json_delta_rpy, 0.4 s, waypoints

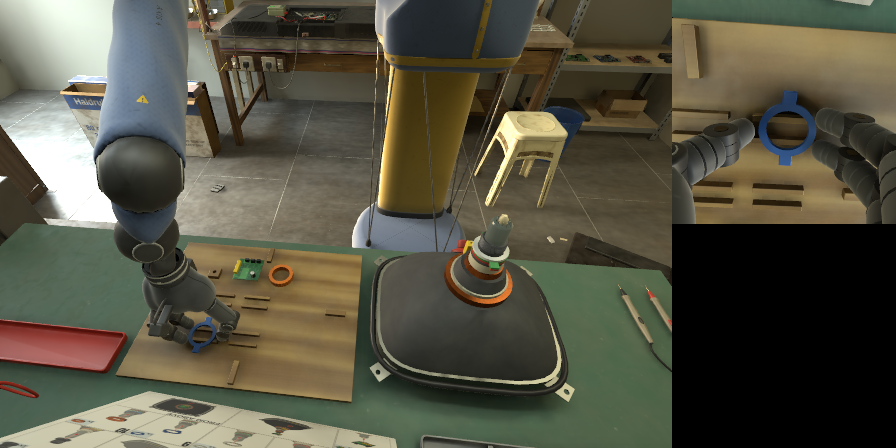R 916 -506 31, 0 -1 -100, 0 -100 1, 51, tips 0 -37 177, 15 37 178, -15 36 178. Base. Camera 1207 -216 625, -71 -9 -70, -11 99 -1

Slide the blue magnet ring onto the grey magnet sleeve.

{"arm": {"position": {"x": -0.4, "y": -1.1, "z": -0.2}, "rotation": {"roll": 0.3, "pitch": -0.2, "yaw": -0.2}, "grip": 0.29, "thumb": {"thumb_x": 0.0, "thumb_y": 4.2, "thumb_z": 0.1}, "index": {"index_x": 0.0, "index_y": -4.6, "index_z": 0.0}, "middle": {"middle_x": 0.0, "middle_y": -3.5, "middle_z": 0.0}}, "base": {"forward": 0.1, "left": 0.0, "turn_left": 0.0}}
